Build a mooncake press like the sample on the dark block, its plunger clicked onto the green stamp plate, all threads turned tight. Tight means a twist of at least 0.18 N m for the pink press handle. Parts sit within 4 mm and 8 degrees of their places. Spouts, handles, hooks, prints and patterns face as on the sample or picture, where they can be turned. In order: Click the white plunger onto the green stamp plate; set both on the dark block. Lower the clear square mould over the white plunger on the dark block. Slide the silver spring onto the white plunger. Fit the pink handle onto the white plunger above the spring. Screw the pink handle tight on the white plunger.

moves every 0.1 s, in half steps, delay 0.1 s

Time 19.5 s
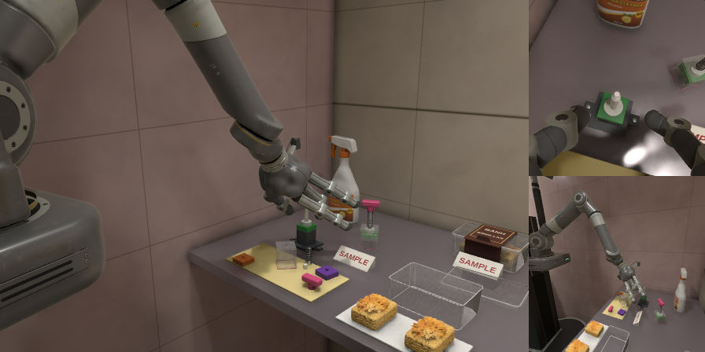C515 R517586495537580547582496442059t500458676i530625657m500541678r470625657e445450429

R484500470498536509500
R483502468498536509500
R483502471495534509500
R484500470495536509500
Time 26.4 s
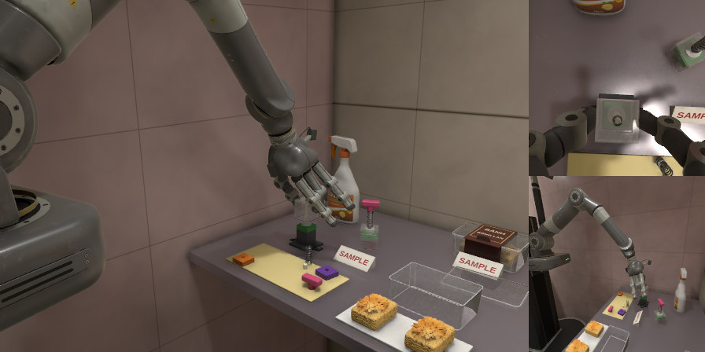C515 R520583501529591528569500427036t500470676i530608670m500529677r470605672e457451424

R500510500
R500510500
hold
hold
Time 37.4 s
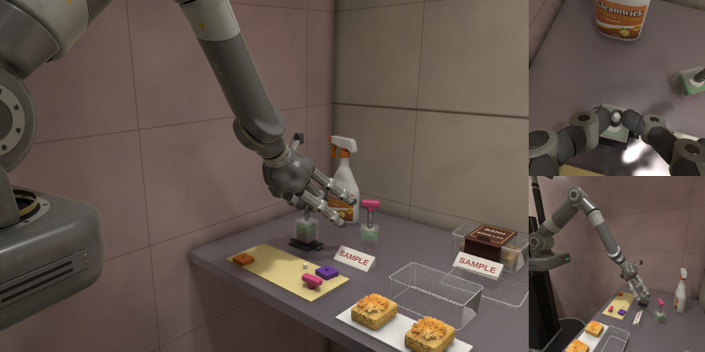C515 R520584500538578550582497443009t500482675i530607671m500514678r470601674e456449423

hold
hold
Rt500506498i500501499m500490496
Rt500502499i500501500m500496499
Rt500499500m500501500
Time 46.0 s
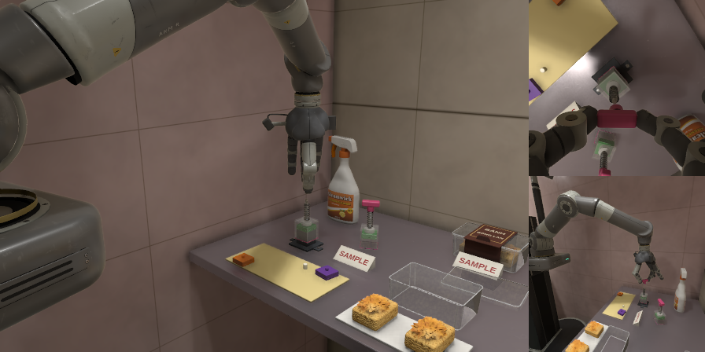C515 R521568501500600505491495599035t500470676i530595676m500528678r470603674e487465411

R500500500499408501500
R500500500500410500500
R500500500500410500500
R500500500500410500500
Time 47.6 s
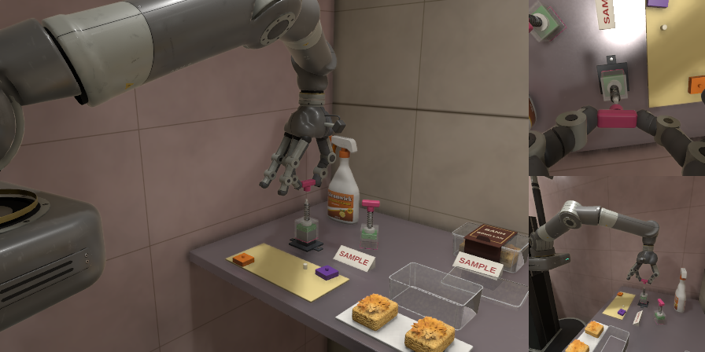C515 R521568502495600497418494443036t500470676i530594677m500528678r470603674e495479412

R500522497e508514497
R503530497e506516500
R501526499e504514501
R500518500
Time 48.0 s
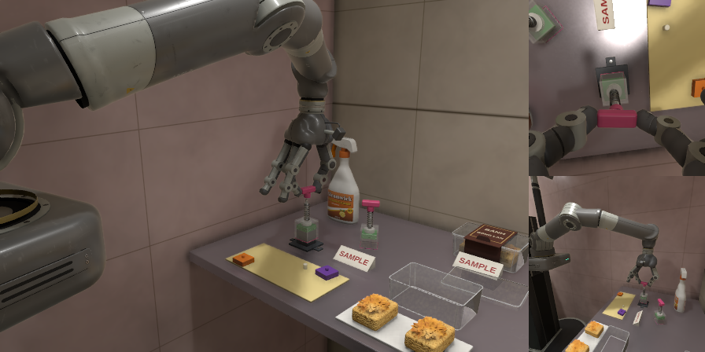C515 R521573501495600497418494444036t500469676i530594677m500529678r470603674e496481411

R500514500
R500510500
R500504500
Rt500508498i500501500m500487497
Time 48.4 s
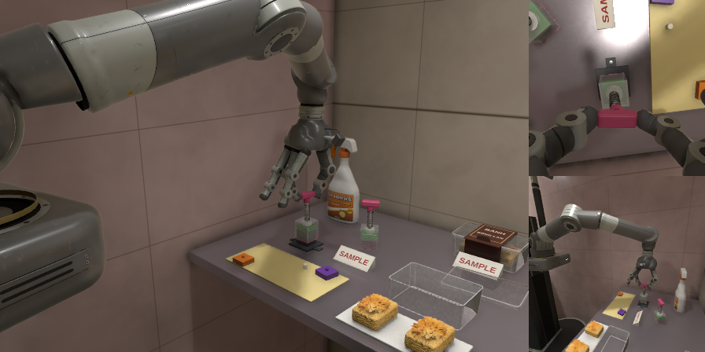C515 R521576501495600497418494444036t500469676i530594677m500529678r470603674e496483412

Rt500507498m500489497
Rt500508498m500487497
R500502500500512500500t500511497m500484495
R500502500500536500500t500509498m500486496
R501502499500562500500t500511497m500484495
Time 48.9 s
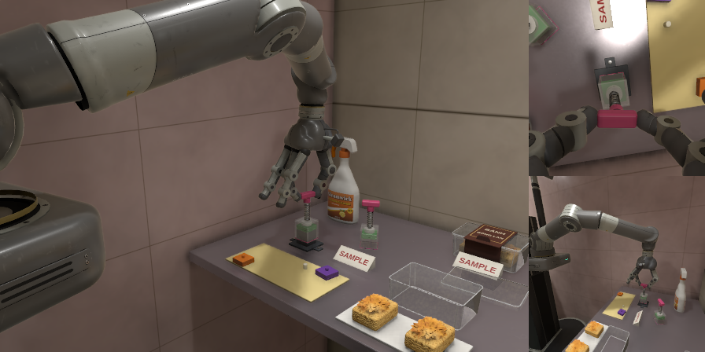C515 R521576501495600497416494447036t500469676i530595676m500529678r470603674e496483412

R500504497500584500500t500512497m500481495e486468504
R497504497500596500500t500514496m500478493e468446515
R497506497500602500500t500516495m500476492e459444522
R499506499500606500500e449448527
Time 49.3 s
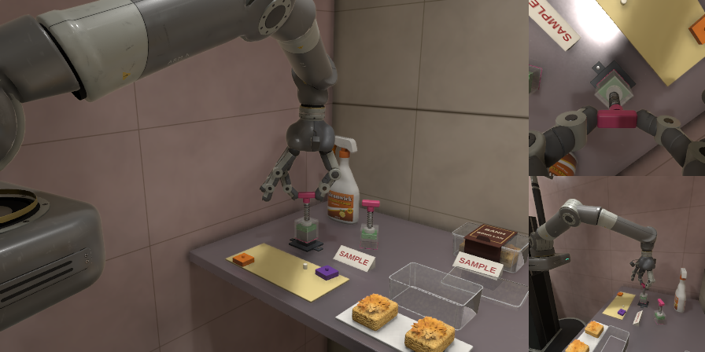C515 R521576501495600501401494513036t500469676i530595677m500528678r470603674e493476412

R499504499500606500500e441452536
R499504499500604500500e438458536
R499504499500600500500
R499504499500598500500
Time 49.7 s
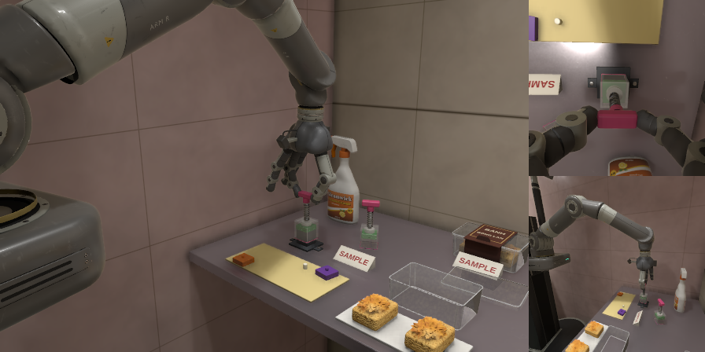C515 R521576501497600505441494580035t500470675i530595677m500529678r470603674e481466419

R499504499499598501500
R497504500499598501500
R499504501500598500500
R499504501500600500500
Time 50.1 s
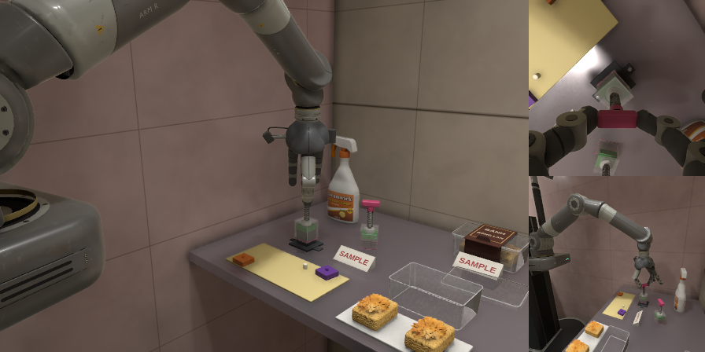C515 R521576501500600506512494599035t500470675i530595677m500529678r470603674e474462422

R497504500500602500500
R497504500500602500500
R499504501500604500500
R499504501499606501500
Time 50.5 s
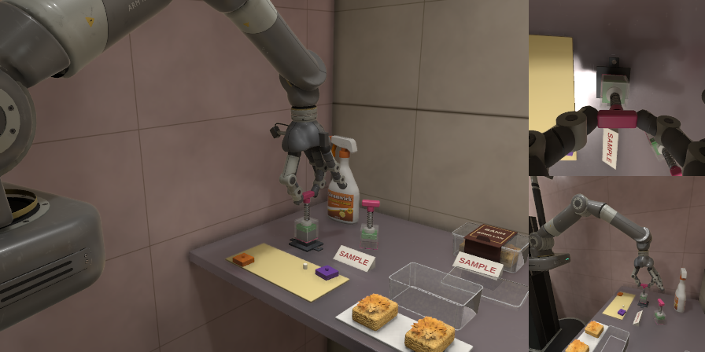C515 R521576501504600504578494562035t500470675i530595677m500529678r470603674e467461427

R499504501499608501500
R500504503499606499500
R500504503499606499500
R499504501500608500500
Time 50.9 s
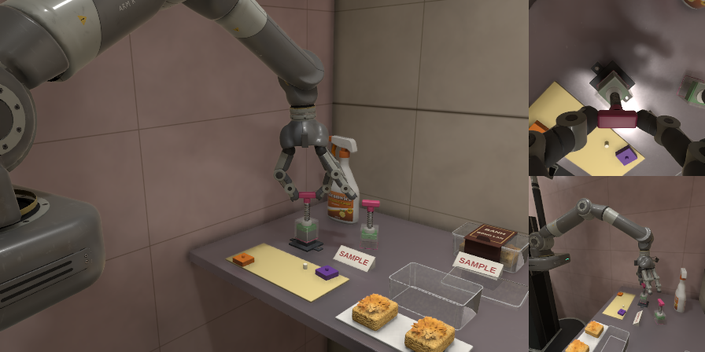C515 R521576501505600500600495495035t500470675i530595677m500529678r470603674e460464433

R500504500500608500500
R500504500500608500500
R500504503500608500500
R501504501499608501500
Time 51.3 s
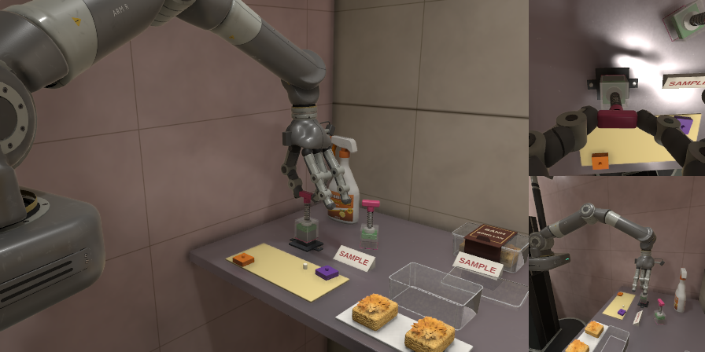C515 R521576501503600496555495417035t500470675i530595677m500529678r470603674e456469438

R500506500499606501500
R500506500500606500500
R499504499500608500500
R499506499499608501500
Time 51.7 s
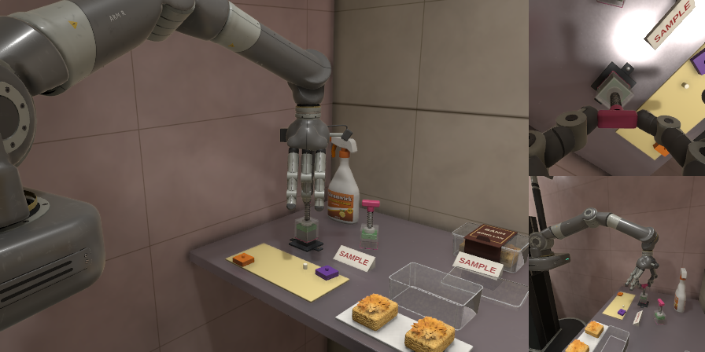C515 R521576501499600495476495403035t500470675i530595677m500529678r470603674e453475441

R500504500499596501500
R500504500500578500500
R499504499500552500500
R499504499500524500500
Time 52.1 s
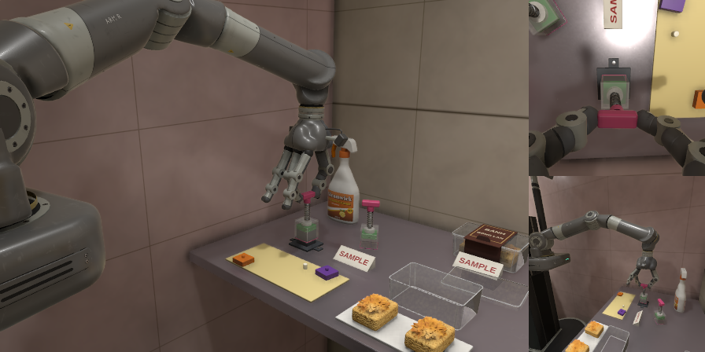C515 R521576501496600497421495439035t500470675i530595677m500529678r470603674e451478443

hold
hold
Rt500512497m500482495r500504498
R499504501500496500500t500504499m500494499r500502499
Rt500499500m500501500r500499500
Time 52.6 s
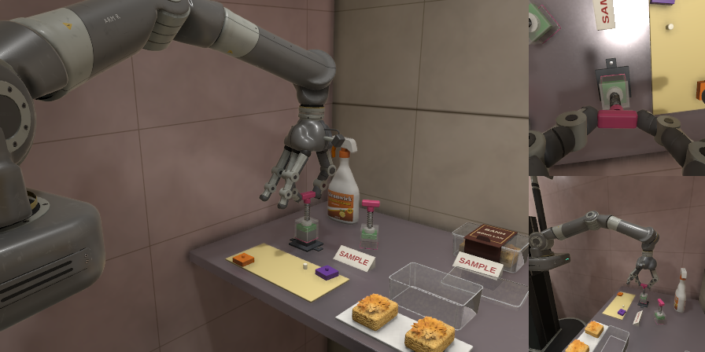C515 R521576501495600497417495444035t500470675i530595677m500529678r470603673e451478444

Rt500498500m500502500r500498501
Rt500497500m500502500
R499504499499496501500t500496500m500503500
R499502499500494500500t500492500i500515492m500507500r500511493
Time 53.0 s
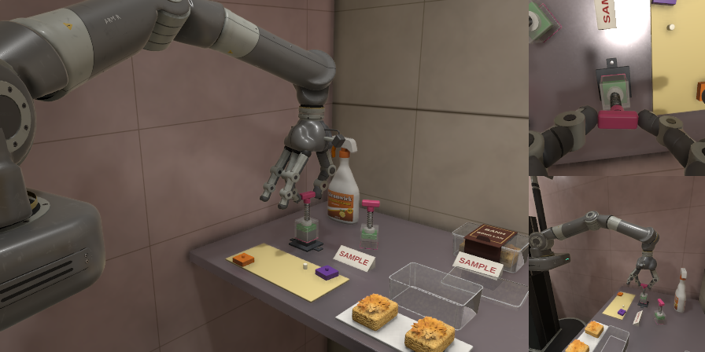C515 R521576501496600497418495443040t500468676i530595677m500532678r470603673e451478444

R500500500500490500500i500520488m500506500r500514491
R499498501500468500500i500521487r500515489
R500500500500444500500t500498500i500515489m500501500r500511491
R500500500500420500500i500511492r500509493
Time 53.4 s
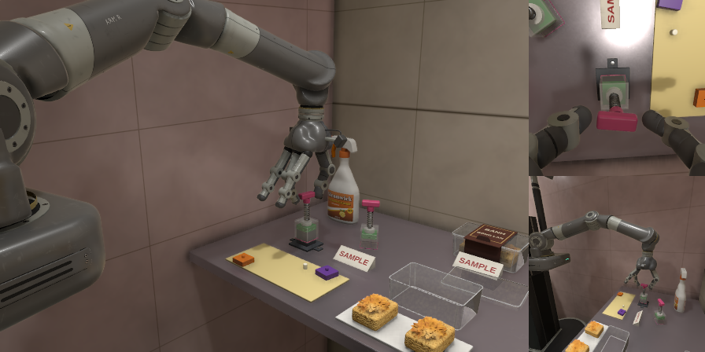C515 R521577501496600496426494433053t500461676i530613666m500538678r470614666e451478443

R500500500500402500500i500507494r500508493
R499498501500394500500r500505496
R497498500500392500500r500503497
R500498500500394500500i500501499
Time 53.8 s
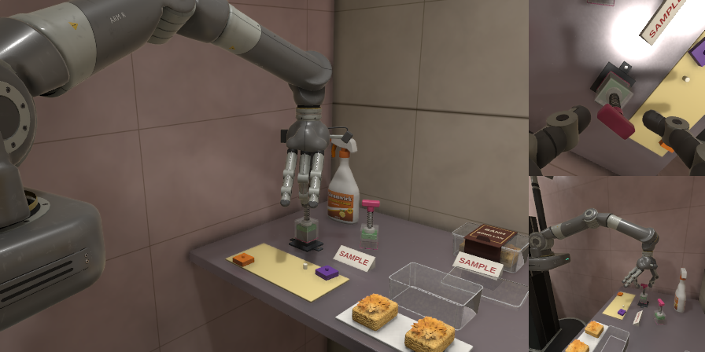C515 R521577501499600494487494401054t500460676i530624658m500538678r470623658e453475441

R499500499500394500500r500502498
R500500500500394500500
R500500500500394500500
R500500500500392500500
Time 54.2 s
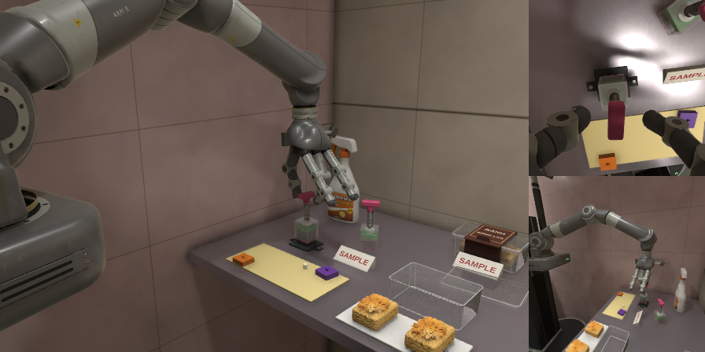C515 R521577501503600495564494423054t500460676i530624657m500538678r470622659e456470438

R500498497500392500500
R499498499501394501500
R499498499501394501500
R501500499500394500500
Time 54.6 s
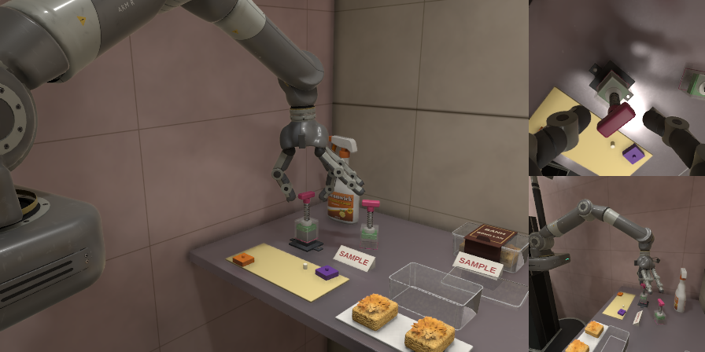C515 R521576501505600500600495495054t500460676i530624657m500538678r470623659e460465433

R501500499500394500500
R501500499500396500500
R501500499500398500500
R500500500500398500500
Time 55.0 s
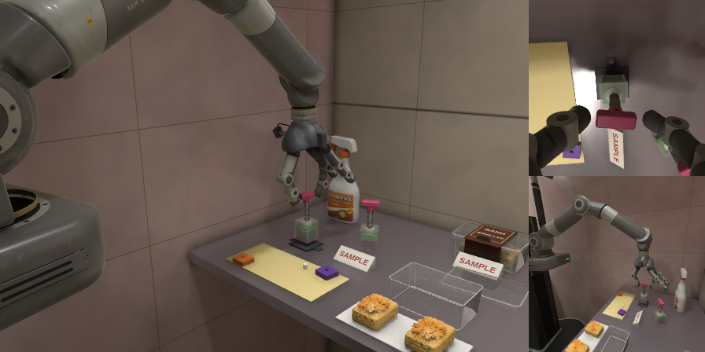C515 R521576501504600504572494569054t500460676i530624657m500538678r470623659e467462428

R500498500500398500500
R501498499499400501500
R501500499499402501500
R500502500500404500500
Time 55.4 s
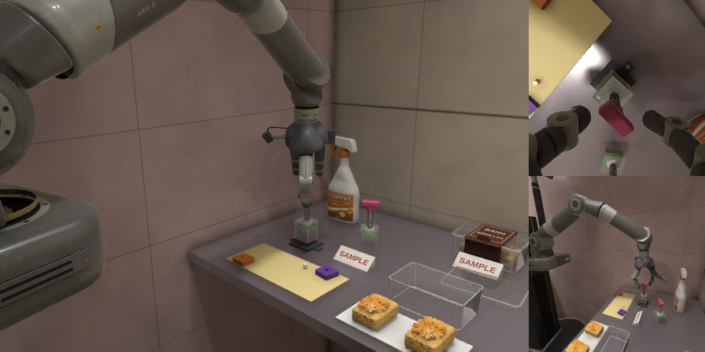C515 R521576501500600505502495600054t500460676i530624657m500538678r470623659e474462423

R500500500500404500500
R500498500500404500500
R500500500500404500500e543526479
R500502500500402500500e558538468
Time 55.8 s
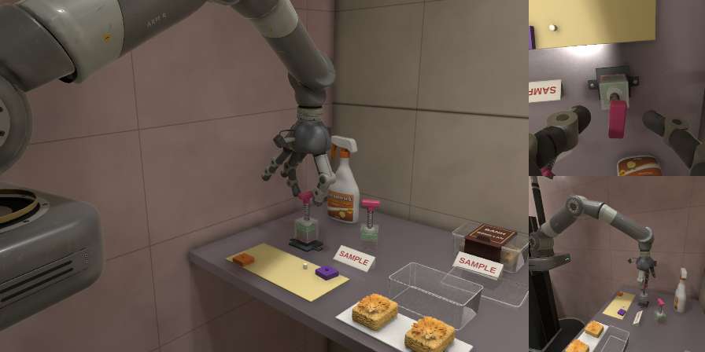C515 R521576501497600504434495575054t500460676i530624657m500538678r470623659e479465420

R503500500500398500500e558546468
R501498501500396500500e552552474
R499500501500396500500e546556479
R500500500500402500500e535550485
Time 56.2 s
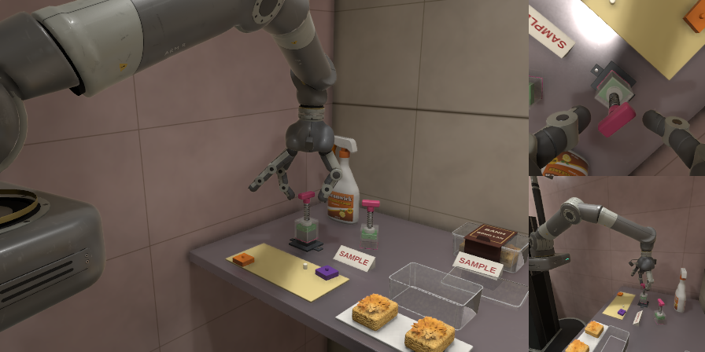C515 R521576501495600500400495506054t500460676i530624657m500538678r470623659e491475413

R500500500500416500500e522538493
R500500503500436500500
R499502501500466500500
hold
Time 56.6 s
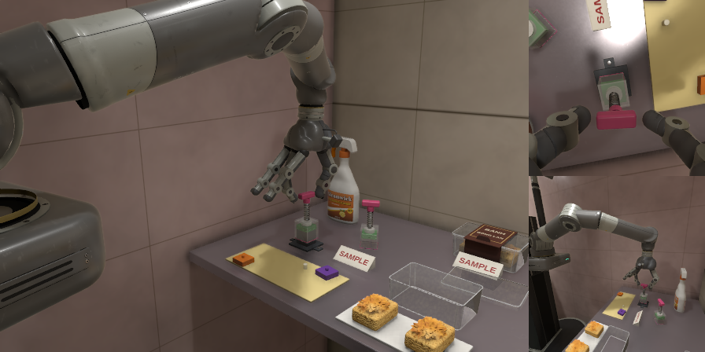C515 R521576501496600497416495445054t500460676i530624657m500538678r470623659e496483411

hold
R500498500m500499500r500502498
R500498500t500509500m500491500
Rt500502500m500497500
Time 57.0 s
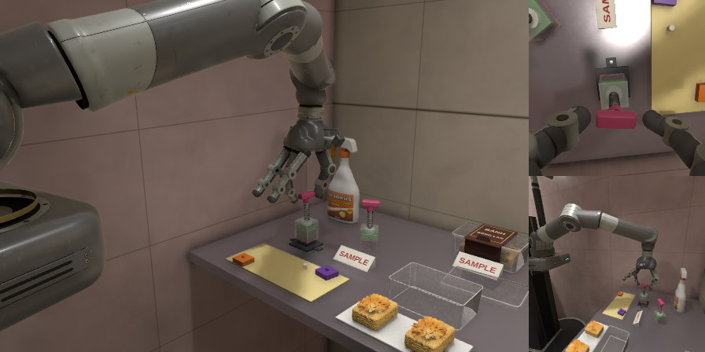C515 R521576501496600497419495442054t500460676i530624657m500538678r470623659e496483411

R500498500500502500500t500507499i500496503m500489498r500499500
Rt500505500i500501500m500495500r500502498
R500498500500502500500t500504500i500501499
R500500500500506500500t500501500m500499500
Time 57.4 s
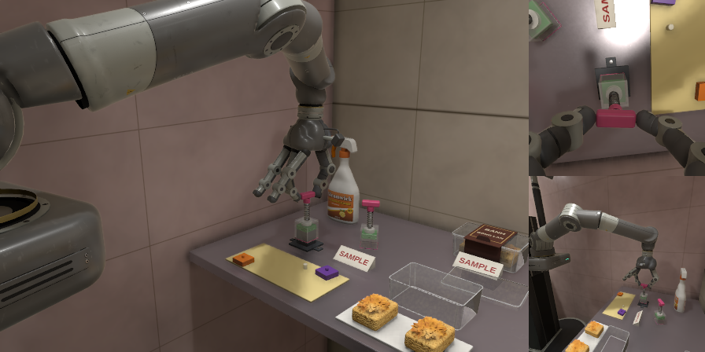C515 R521576501496600497418495442039t500466675i530622659m500529677r470619662e496482411

R501502499500528500500t500506498i500497503m500488496r500502498
R500502500500554500500t500513496i500493506m500478492r500498502
R499502499500578500500t500516495i500493506m500474491r500494505e493480499
R499504499500592500500i500492506m500476492r500493505e476460508
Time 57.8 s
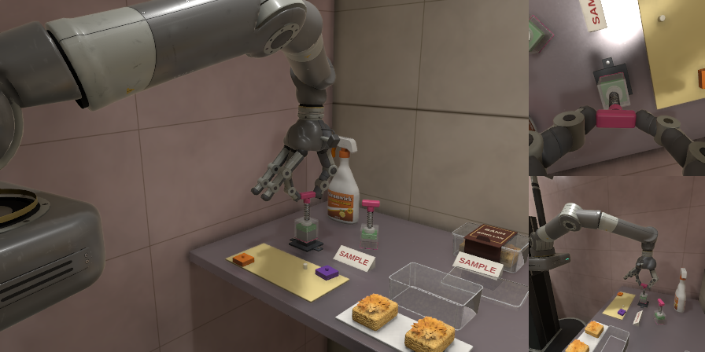C515 R521576501495600498408495461036t500468675i530621660m500528677r470619662e496482411

R499502499500600500500t500516495i500492506m500475491r500492506e461448519
R500504500500604500500i500492506r500494504e452448527
R501504499500606500500i500492505r500494504e444450533
R499504499500604500500t500516496i500492505e438456536
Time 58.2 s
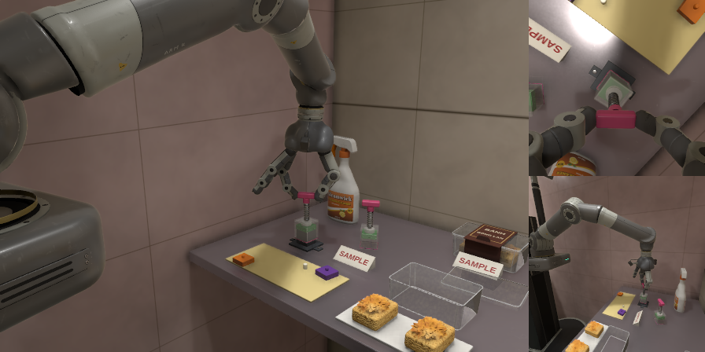C515 R520576501496600502406495535035t500469675i530612667m500527677r470611668e488472415

R500502500500602500500i500492505r500495503e449470530
R501502499500600500500i500492505
R500502497501598501500
R499504499500596500500r500497502
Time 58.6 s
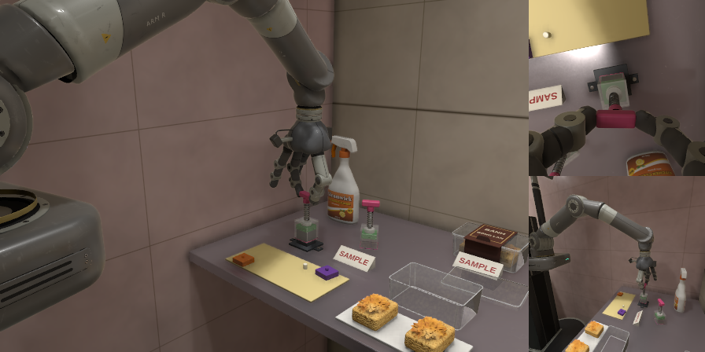C515 R521576501498600505459495591035t500469675i530603673m500527677r470605672e478464421

R499504501499598501500
R497504500499600501500
R499504499500600500500
R497504500500602500500r500501499
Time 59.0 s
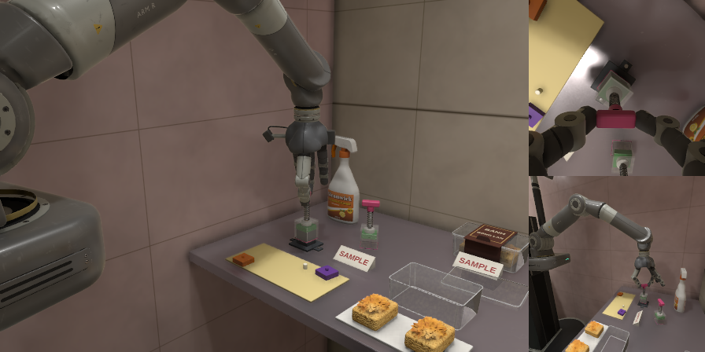C515 R521576501501600505533495594035t500469675i530599675m500527677r470603673e472462424

R497504500500602500500
R499504501500604500500
R500504500500606500500r500498501
R500504500499608499500
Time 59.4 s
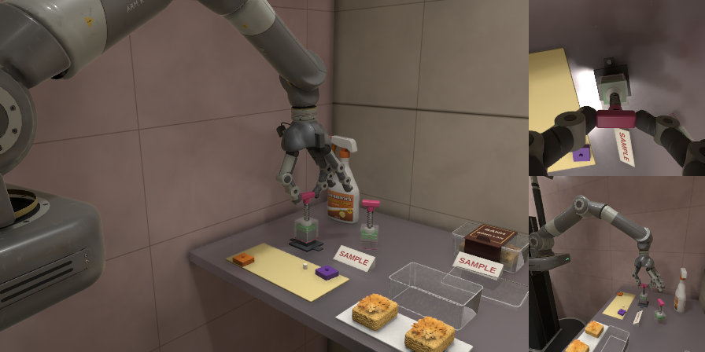C515 R521576501504600502590495543035t500469675i530599675m500527677r470603673e465462429

R499504501499608499500
R499504501500606500500r500497501
R500504500500606500500
R500504500500608500500
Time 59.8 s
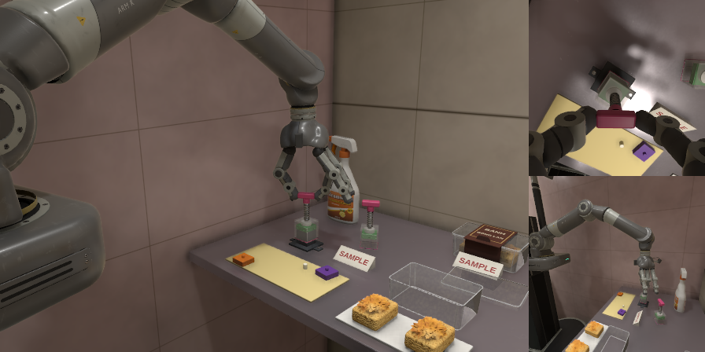C515 R521576501505600498593495463035t500469675i530599675m500527677r470600674e459466435

R500504500499608499500r500497501
R499504499497606500500r500496502
R500504500499606501500
R500504500500608500500
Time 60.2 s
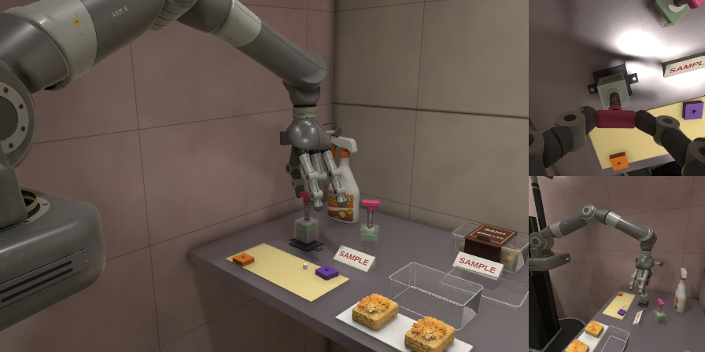C515 R521576501502600495535495406035t500468675i530599675m500527677r470597675e455471439

R499504499500608500500
R499504499499606501500
R500504500499602501500
R500504500499586499500
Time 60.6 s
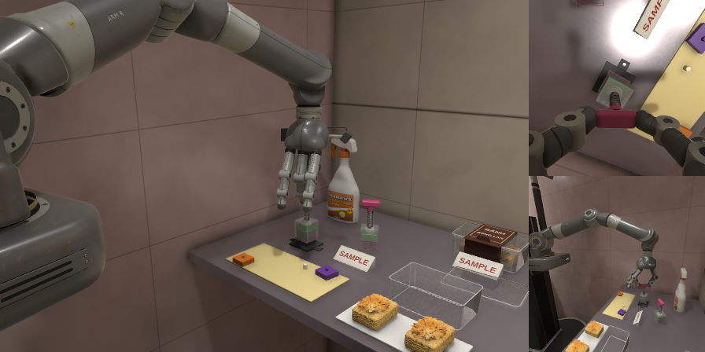C515 R521576501497600496455495411035t500469675i530599675m500527677r470595677e452476442

R499504499499564499500
R500504497500536500500
hold
hold
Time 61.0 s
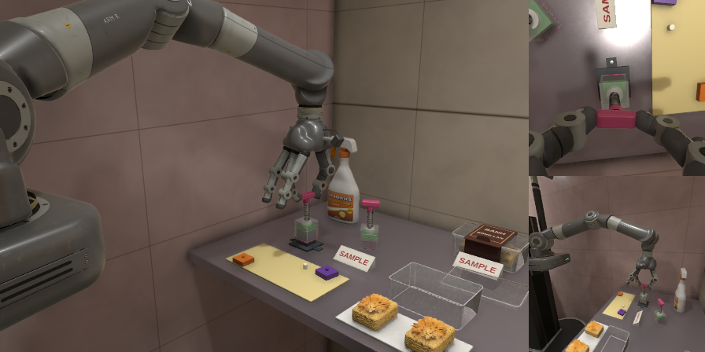C515 R521576501496600497418495444035t500469675i530599675m500527677r470595677e450478444

hold
Rt500511497m500482495
R499504499499496501500t500503499m500495499
Rt500499500m500501500
R500504500t500498500m500502500
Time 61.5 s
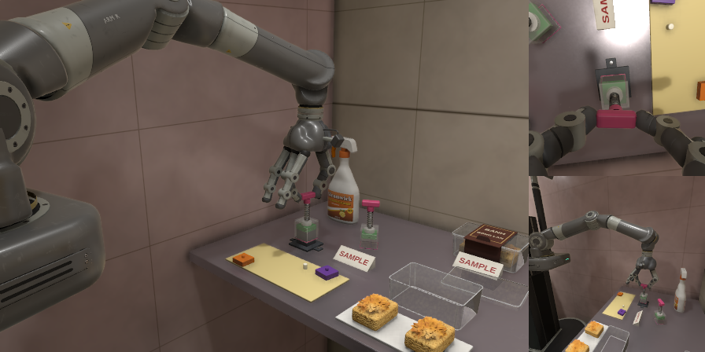C515 R521576501496600497417495444036t500468675i530599675m500528677r470595677e450478444

Rt500496500m500502500
R499502499500496500500t500495500i500502499m500504500r500502499
R500502500500494500500t500493500i500513492m500507500r500516491
R499500501500490500500t500495500i500515491r500517491
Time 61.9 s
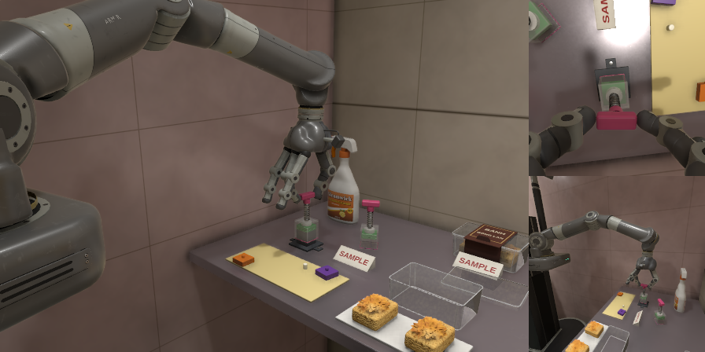C515 R521577501496600497418495442043t500465675i530599675m500531677r470595676e451478443

R500500500500468500500i500514491r500516490
R500498500500444500500t500499501i500511491r500515489
R499498499500424500500r500512491
R500500500500410500500i500505496m500500501r500510492
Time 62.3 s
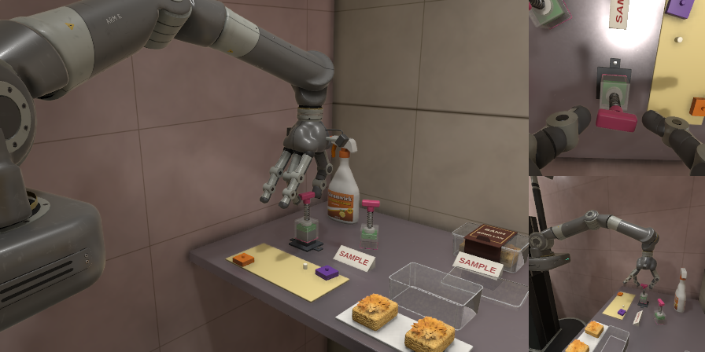C515 R521577501497600496435495424053t500460675i530616664m500537678r470615665e451477443

R500500500500404500500i500505496
R500498500500402500500i500506495
R499498499500404500500i500505496
R500498500500404500500i500505496
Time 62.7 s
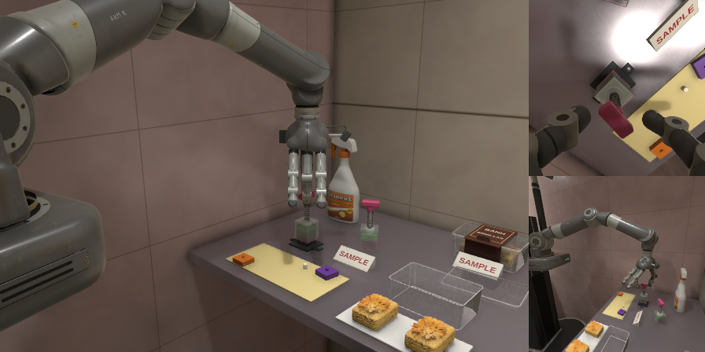C515 R521577501500600495501495400054t500460676i530620661m500537678r470624658e454474441

R499498501500402500500
R499500499500404500500
R499500499500404500500
R500498500500404500500
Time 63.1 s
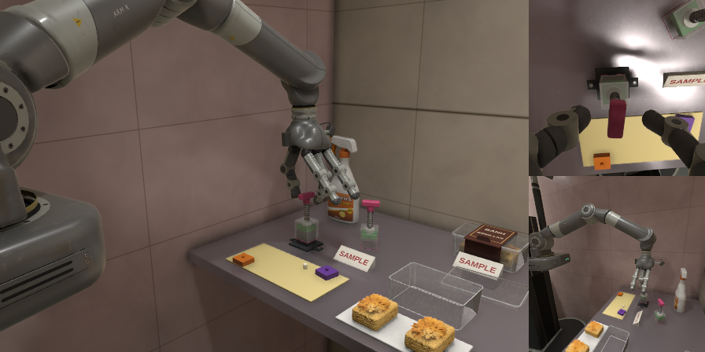C515 R521576501504600496569494428054t500460676i530624657m500537678r470624657e456469437

R500498500500404500500
R501500499500404500500
R500498500501404501500
R500498500499406501500
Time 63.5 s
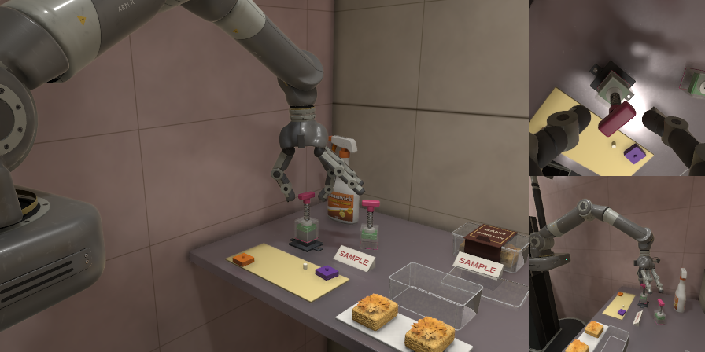C515 R521576501506600500600494494054t500460676i530625657m500537678r470624657e460464433

R501498499500418500500
R500500500500434500500
R499500499500462500500
R500500500
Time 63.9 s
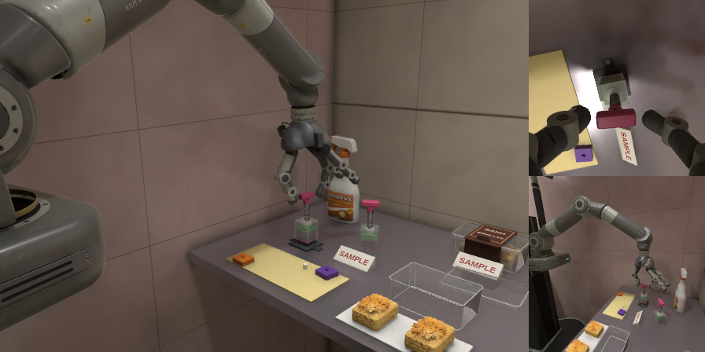C515 R521576501505600503584495554054t500460676i530625657m500537678r470624657e465462429

hold
hold
Rt500505500m500495500
R500500500500502500500t500512500m500489500
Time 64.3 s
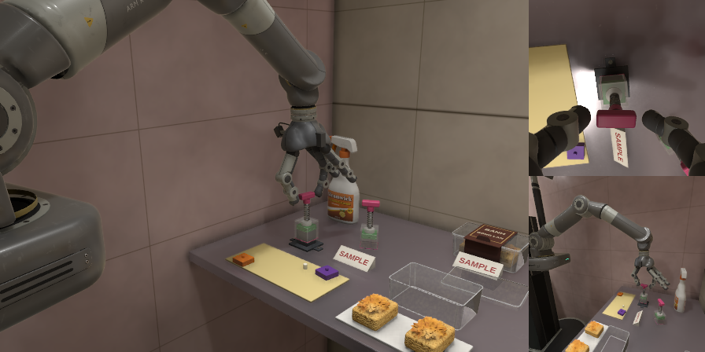C515 R521576501505600503581495558054t500460676i530625657m500537678r470624657e465462428

Rt500505499i500498501m500492498r500499500
R500500500500502500500t500503500i500500499m500497500r500500499
Rt500503499i500501500m500495499r500501499
R500500500500506500500t500511497i500497503m500486496r500497503
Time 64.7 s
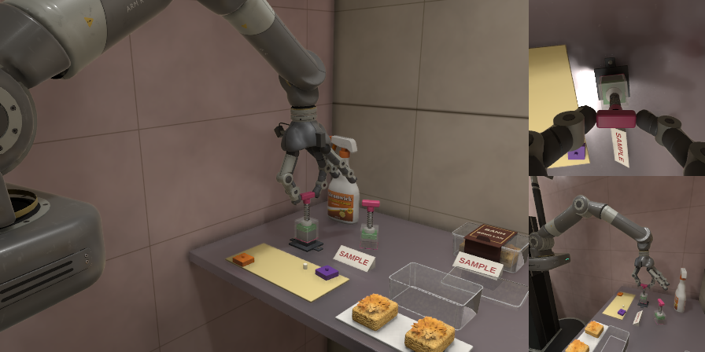C515 R521576501505600503582495557040t500467676i530623658m500530678r470623658e465462428

R500500500500530500500t500517495i500495504m500476492r500495505
R500500500500554500500t500518494i500493506m500474490r500493506
R500502500500576500500i500492506r500492506
R500502500500592500500t500517495i500492506m500474491r500492506
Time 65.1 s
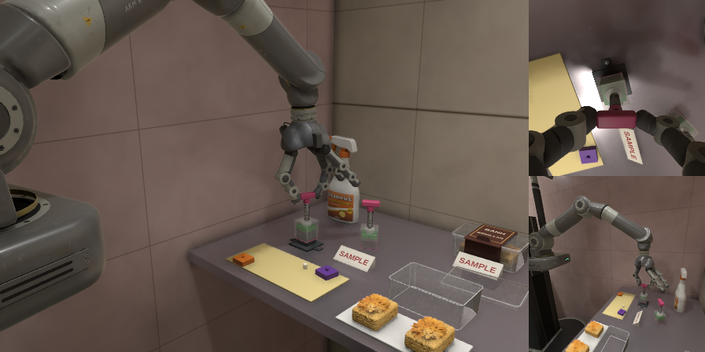C515 R521576501505600502593495538036t500469675i530619661m500528678r470620661e463463430

R500502500500598500500i500492506r500492506
R500502500500598500500i500492505r500492505
R500502500500598500500i500492505r500492505
R500502500500598500500i500492505r500492505
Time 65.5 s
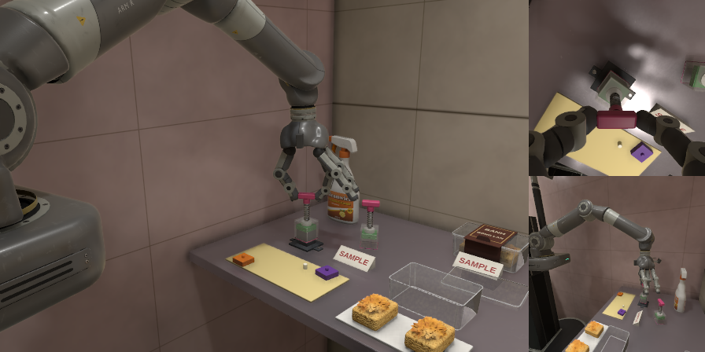C515 R521576501505600498594495466035t500469675i530610668m500528677r470610668e458466435

R500502500500598500500i500492505r500492505
R500502500500598500500i500492504r500493504
R500502500500598500500i500493503r500496502
R500502500500596500500
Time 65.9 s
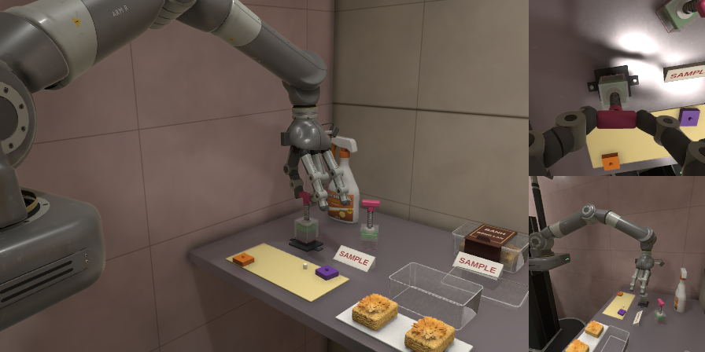C515 R521577501502600496545495411035t500469675i530600674m500528677r470601674e455471439

R501504499500596500500i500497502r500498501
R500504500500598500500
R501504499500598500500
R501506499499596501500
